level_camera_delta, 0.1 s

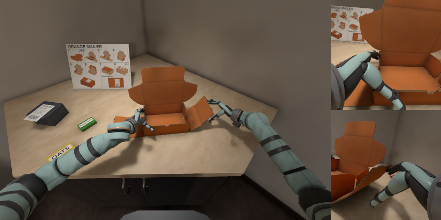R 220 464 465, -72 65 24, -16 -49 86, 81, tips 13 -10 103, 17 89 104, 4 89 105. L -77 474 417, 68 65 33, 43 2 -90, 81, tips 13 31 88, 18 -110 90, 4 -111 91. Base. Head 0 41. Camera 543, 0 70 72, 100 0 0

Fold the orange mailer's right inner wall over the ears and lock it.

R469481498509491501500t500500500i500500500m500500500 L500507502496500498500t500500501i491508504m500500500 B500500500
